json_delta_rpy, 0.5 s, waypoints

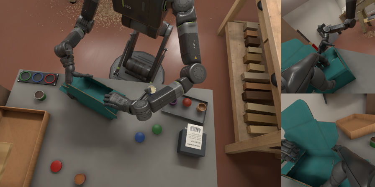R 517 -78 54, 0 82 -57, 100 -4 -6, 96, tips 20 -27 115, 21 121 114, 4 120 116, -12 116 116, -28 112 97. L 517 113 78, -2 -31 -95, 5 95 -31, 52, tips 15 -13 125, 21 -78 125, 4 -82 126, -12 -78 122, -28 -80 110. Base. Camera 776 341 1009, -36 -13 -92, -44 89 4

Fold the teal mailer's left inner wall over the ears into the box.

{"right": {"position": {"x": 0.0, "y": 2.7, "z": -4.3}, "rotation": {"roll": -0.4, "pitch": -0.6, "yaw": 0.1}, "thumb": {"thumb_x": -6.6, "thumb_y": 18.2, "thumb_z": 7.4}, "index": {"index_x": 0.9, "index_y": -11.4, "index_z": 4.9}, "middle": {"middle_x": 0.1, "middle_y": -8.0, "middle_z": 2.7}, "ring": {"ring_x": 0.1, "ring_y": -4.1, "ring_z": 1.6}, "little": {"little_x": -0.2, "little_y": 1.8, "little_z": -0.8}}, "left": {"position": {"x": 0.0, "y": 0.0, "z": -2.0}, "rotation": {"roll": 0.1, "pitch": 0.1, "yaw": 0.0}, "grip": 0.33, "thumb": {"thumb_x": 0.2, "thumb_y": -8.8, "thumb_z": -0.9}, "index": {"index_x": 0.0, "index_y": 3.4, "index_z": -0.7}, "middle": {"middle_x": 0.0, "middle_y": 4.0, "middle_z": -1.0}, "ring": {"ring_x": 0.0, "ring_y": 3.7, "ring_z": 0.0}, "little": {"little_x": 0.0, "little_y": 3.2, "little_z": 0.0}}, "base": {"forward": -0.1, "left": 0.0, "turn_left": 0.0}}
